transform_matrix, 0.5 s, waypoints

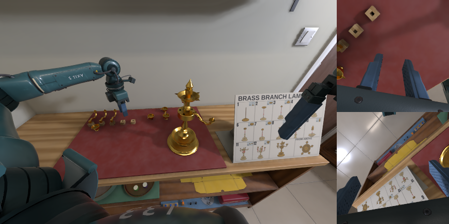R 320 -148 343, 0 0 -100, 0 100 0, 110. L 403 422 160, 0 -1 -100, -41 -91 1, 33. Base. Head 26 37. Camera 107 38 488, 72 35 -60, 44 -90 0
right matrix: -1.000 0.000 0.000 0.320 0.000 1.000 0.001 -0.148 0.000 0.001 -1.000 0.343; gripper: 0.110
left matrix: 0.913 -0.407 -0.001 0.403 -0.407 -0.913 -0.009 0.422 0.003 0.009 -1.000 0.160; gripper: 0.033
base: 0.000 0.000 0.000
head: 0.451 0.649

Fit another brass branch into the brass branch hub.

right matrix: -1.000 0.000 0.000 0.320 0.000 1.000 0.000 -0.148 0.000 0.000 -1.000 0.343
left matrix: 0.987 0.163 0.000 0.439 0.163 -0.987 -0.002 0.529 -0.001 0.002 -1.000 0.110
